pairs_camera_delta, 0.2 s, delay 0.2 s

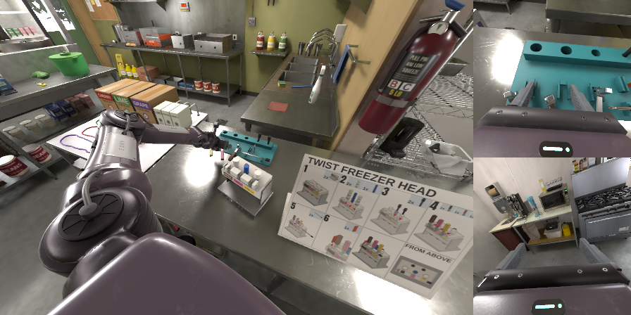R 538 437 -222, 95 30 6, -23 83 -52, 110. L -74 -78 930, 31 1 95, 91 29 -30, 72. Base. Head 40 44. Camera 613, 0 -72 -69

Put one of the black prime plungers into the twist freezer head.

R: position x=+0 y=+0 z=+0 | L: position x=-6 y=+5 z=-5 rotation rx=-0.5 ry=+2.3 rz=+2.2 grip=-10 | base forward=+0 left=+0 turn_left=+0.0 | head pan=-0.1 tilt=+0.0
